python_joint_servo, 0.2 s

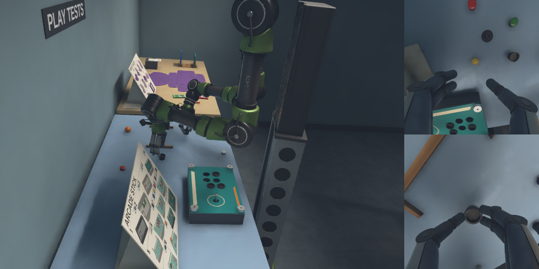R joints 30 -12 95 39 -88 82, 361 -304 58, -1 -1 -100, -42 -91 1, 24, tips 0 -20 145, 12 22 146, -12 21 146. L joints -12 -8 105 40 -91 100, 401 80 143, 0 0 -100, -9 -100 0, 52, tips 0 35 145, 12 -34 147, -12 -34 146. Torso joints 844. Base. Camera 79 1187 820, 11 -88 -46, -98 -17 8
right.servo_j([0.523, -0.216, 1.665, 0.684, -1.540, 1.428])
right.gripper.move(0.024)
right.move_thumb(0.000, -0.020, 0.145)
right.move_index(0.012, 0.022, 0.146)
right.move_middle(-0.012, 0.021, 0.146)
left.servo_j([-0.212, -0.132, 1.836, 0.693, -1.592, 1.749])
left.gripper.move(0.052)
left.move_thumb(0.000, 0.035, 0.145)
left.move_index(0.012, -0.034, 0.147)
left.move_middle(-0.012, -0.034, 0.146)
torso.move(0.844)
base.move(0.000, 0.000, 0.000)

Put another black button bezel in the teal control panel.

right.servo_j([0.309, -0.300, 1.763, 0.700, -1.448, 1.560])
right.gripper.move(0.010)
right.move_thumb(0.000, -0.009, 0.141)
right.move_index(0.012, 0.013, 0.144)
right.move_middle(-0.012, 0.011, 0.143)
left.move_index(0.012, -0.035, 0.147)
left.move_middle(-0.012, -0.035, 0.147)
